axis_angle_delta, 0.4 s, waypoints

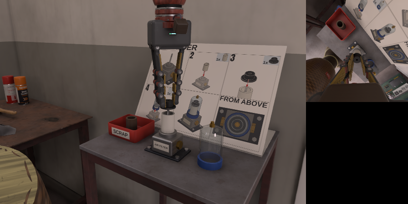R 505 122 149, 0 0 -100, 94 -33 0, 24. Camera 154 -320 305, 54 79 -29, 82 -57 0

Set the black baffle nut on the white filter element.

position: 0.0 -0.1 -0.5; rotation: 0.09 0.21 -0.97 0.1; gripper: 1.6
